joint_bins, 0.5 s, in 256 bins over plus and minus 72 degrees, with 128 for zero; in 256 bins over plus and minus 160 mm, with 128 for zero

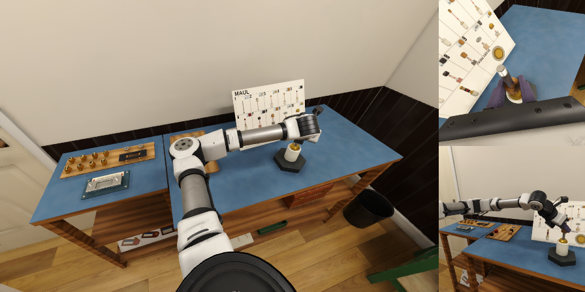R joints -36 83 84 107 134 70 -58, 860 -190 171, 71 -21 -68, -29 -96 0, 29. Torso joints 686. Base. Head 13 44. Camera 250 19 632, 70 16 -69, 23 -97 0

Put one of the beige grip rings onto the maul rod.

127 123 133 127 134 124 127 0 128 128 128 128 128 128
